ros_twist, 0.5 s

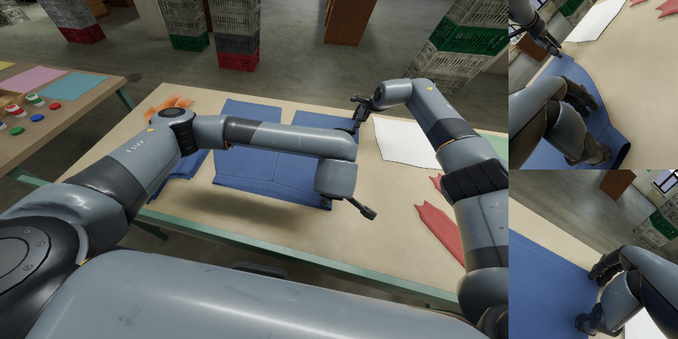R 773 -320 824, 0 0 -100, 97 -25 0, 55, tips 17 11 123, 27 83 125, 6 83 125, -16 83 121. L 404 -178 828, 1 0 -100, -87 49 -1, 55, tips 17 -11 124, 27 -82 125, 6 -82 125, -16 -83 121. Base. Head 10 55. Camera 121 12 1305, 57 10 -82, 17 -99 0

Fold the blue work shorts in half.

right_twist: {linear: {x: -0.001, y: 0.001, z: -0.023}, angular: {x: 0.00, y: 0.00, z: 0.00}}
right_gripper: {position: 0.056}
right_thumb: {thumb_x: 0.000, thumb_y: -0.001, thumb_z: 0.002}
right_index: {index_x: 0.000, index_y: 0.000, index_z: 0.000}
right_middle: {middle_x: 0.000, middle_y: 0.000, middle_z: 0.000}
right_ring: {ring_x: 0.000, ring_y: 0.000, ring_z: 0.000}
left_twist: {linear: {x: 0.000, y: -0.002, z: -0.022}, angular: {x: 0.00, y: 0.00, z: 0.00}}
left_gripper: {position: 0.055}
left_thumb: {thumb_x: 0.000, thumb_y: 0.000, thumb_z: 0.000}
left_index: {index_x: 0.000, index_y: 0.000, index_z: 0.000}
left_middle: {middle_x: 0.000, middle_y: 0.000, middle_z: 0.000}
left_ring: {ring_x: 0.000, ring_y: 0.000, ring_z: 0.000}
cmd_vel: {linear: {x: 0.000, y: 0.000}, angular: {z: 0.000}}
head: {pan: 0.00, tilt: 0.00}
